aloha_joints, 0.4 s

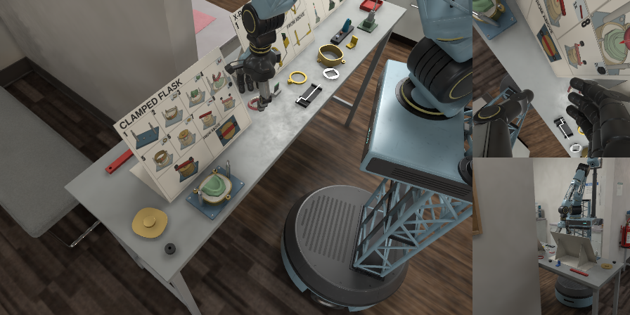R joints -40 30 -43 134 43 28 12, 517 22 172, 2 -2 -100, 66 -75 2, 66, tips 0 -46 176, 30 43 178, 0 43 179, -30 43 178. Torso joints 656. Base. Camera 303 749 924, 20 -53 -83, -93 -36 0
[-0.706, 0.522, -0.745, 2.344, 0.743, 0.497, 0.212, 0.43, 0.000, -0.046, 0.176, 0.030, 0.043, 0.178, 0.000, 0.043, 0.179, -0.030, 0.043, 0.178, 0.656, 0.000, 0.000, 0.000]

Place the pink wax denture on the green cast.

[-0.710, 0.615, -0.893, 2.310, 0.875, 0.591, 0.583, 0.43, 0.000, -0.046, 0.176, 0.030, 0.043, 0.178, 0.000, 0.044, 0.179, -0.030, 0.043, 0.178, 0.656, 0.000, 0.000, 0.000]
